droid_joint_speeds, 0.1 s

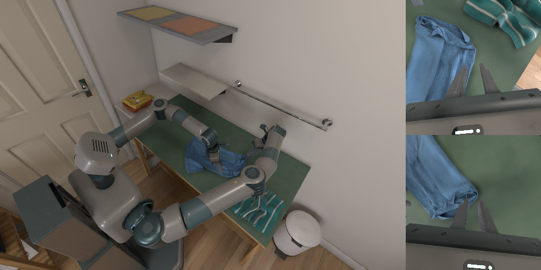R joints 99 28 -107 43 -55 88 -41, 778 -273 77, -9 34 -94, 80 -53 -27, 25. L joints 99 1 -93 92 -89 71 -138, 564 -195 79, 13 -28 -95, -76 -64 9, 35. Torso joints 537. Base. Camera 44 -499 995, 52 45 -73, 67 -75 2

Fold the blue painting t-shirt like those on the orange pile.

[0.12, 0.08, -0.07, 0.33, -0.15, -0.08, -0.01, 0.80, 0.11, 0.05, 0.00, 0.07, 0.20, 0.17, 0.57, 0.73, 0.000, 0.000, 0.000, 0.00]
